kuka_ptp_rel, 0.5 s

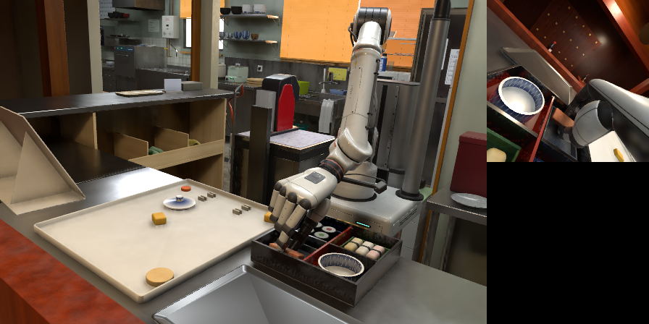R joints -21 2 141 -131 35 124, 583 94 972, 34 -17 -92, 94 0 35, 13, tips 21 43 177, 22 92 178, 9 62 94, -14 59 84, -30 58 76. Torso joints 531. Base. Camera 1295 524 1407, -75 -60 -28, -64 77 5

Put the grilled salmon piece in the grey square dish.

GRIP(20.0)
SET_thumb({thumb_x -0.2, thumb_y -7.6, thumb_z 0.4})
SET_index({index_x 0.0, index_y 5.8, index_z 0.1})
